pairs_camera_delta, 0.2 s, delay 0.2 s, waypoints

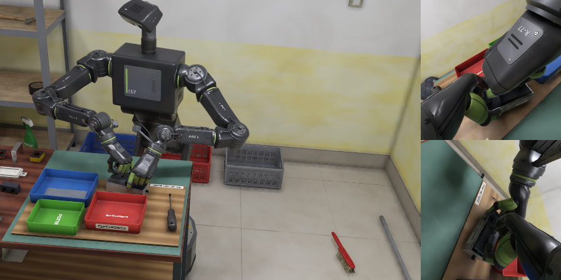R -344 140 1872, -21 93 30, 95 27 -18, 12, tips 18 28 107, 17 65 108, 6 46 61, -10 44 55, -22 42 50. L -290 164 1870, -38 75 55, 29 -47 84, 31, tips 17 -18 124, 17 -83 124, 6 -45 63, -10 -43 56, -22 -42 51. Base. Camera 1165, 7 -86 -51

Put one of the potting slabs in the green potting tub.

R: position x=-27 y=-21 z=-47 rotation rx=-1.1 ry=+6.6 rz=+3.7 grip=-12 thumb thumb_x=+1 thumb_y=+13 thumb_z=-6 index index_x=+3 index_y=-14 index_z=-8 middle middle_x=+0 middle_y=+0 middle_z=+1 ring ring_x=+0 ring_y=-1 ring_z=+1 little little_x=+1 little_y=+0 little_z=+0 | L: position x=+0 y=-1 z=-3 rotation rx=+0.1 ry=-0.2 rz=-0.1 grip=+6 thumb thumb_x=+0 thumb_y=+5 thumb_z=+0 index index_x=+0 index_y=-5 index_z=+0 middle middle_x=+0 middle_y=+0 middle_z=+0 ring ring_x=+0 ring_y=+0 ring_z=+0 little little_x=+0 little_y=+0 little_z=+0 | base forward=+0 left=+0 turn_left=+0.0
